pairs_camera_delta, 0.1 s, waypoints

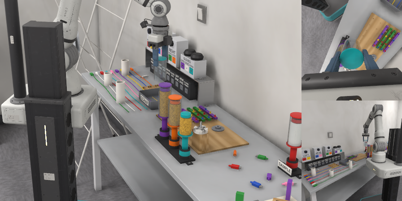R 39 -161 2064, 0 93 37, 57 -30 76, 52. Base. Camera 919, 0 -93 -36

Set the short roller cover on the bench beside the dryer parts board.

position x=-8 y=+43 z=+41 rotation rx=+0.3 ry=+0.0 rz=+0.0 grip=-2 | base forward=+0 left=+0 turn_left=+0.0
